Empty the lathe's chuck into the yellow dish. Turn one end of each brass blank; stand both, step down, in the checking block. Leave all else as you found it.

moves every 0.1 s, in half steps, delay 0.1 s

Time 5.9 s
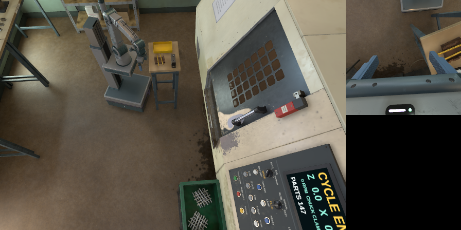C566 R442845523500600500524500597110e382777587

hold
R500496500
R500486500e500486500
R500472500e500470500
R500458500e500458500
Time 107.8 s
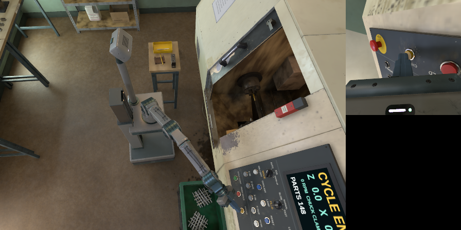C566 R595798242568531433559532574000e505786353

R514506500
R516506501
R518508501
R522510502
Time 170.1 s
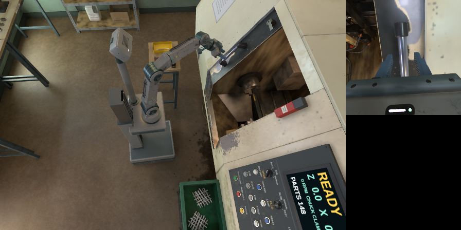C566 R593763479575566506492500600046e478744430

R526514500500500498460
R508504499500500500460
R500500500500498500478
hold
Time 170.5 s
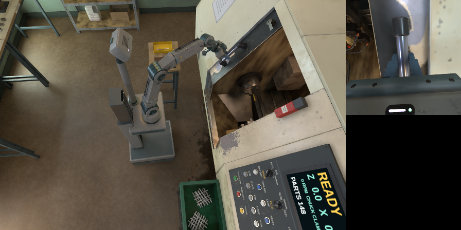C566 R598766479575566506492500600022e481745431

hold
R502500476
R504500450
R508500408
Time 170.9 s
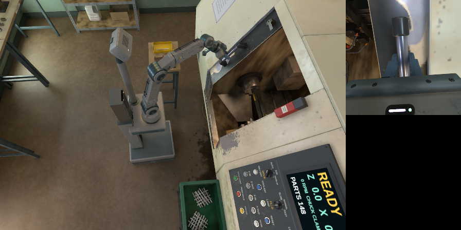C566 R598766479575566508490498600022e479745429

R509498364496504501500
R511498325496506501500
R515498306
R514498299
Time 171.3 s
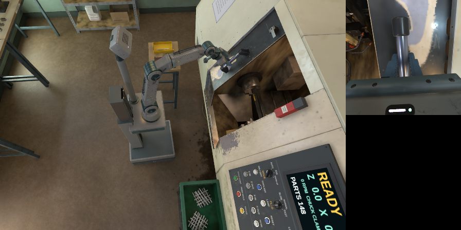C566 R600766458575566509489499599022e473743423

R515498306
R512498320
R512498336
R511498352
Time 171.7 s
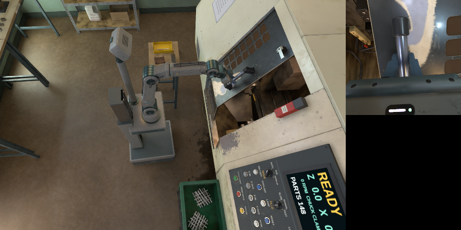C566 R602766427574566509490498599022e472743420

R509498366
R509498362
R510498347
R512498348
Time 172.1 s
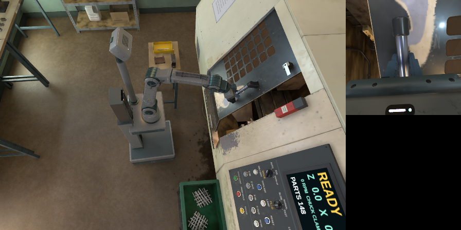C566 R604766400574566509489498599022e478744417

R510498360
R509498388
R507498412
R506498428
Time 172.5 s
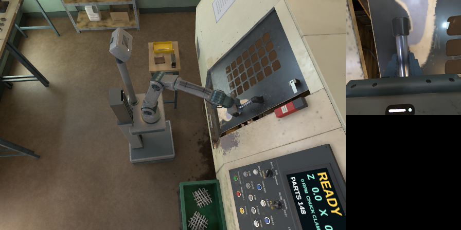C566 R606766378574566508490498600022e486746412

R505498434
R504498440
R505498448
R503498458
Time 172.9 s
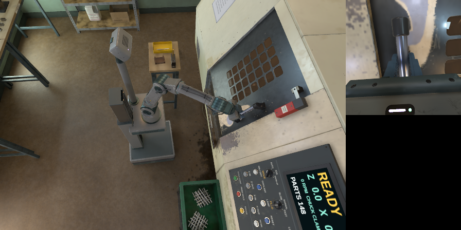C566 R607766371574566509490498600022e489747409

R504498464
R504498464
R505498460
R505498458
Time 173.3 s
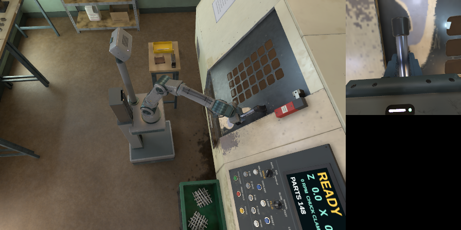C566 R607766366574566509490498600022e492749407

R505498460
R504498462
hold
R504498462
